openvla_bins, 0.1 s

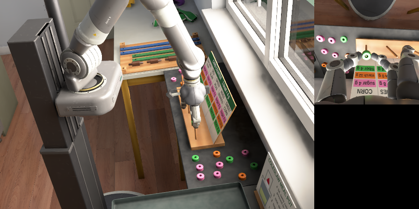R 151 61 1583, 11 81 57, -8 -56 82, 24, tips 0 -25 175, 30 106 172, 0 22 178, -30 100 175. Camera 1083, -11 -82 -56

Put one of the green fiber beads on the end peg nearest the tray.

129 135 133 128 128 128 14 128 128 128 128 128 128 128 128 128 128 128 128
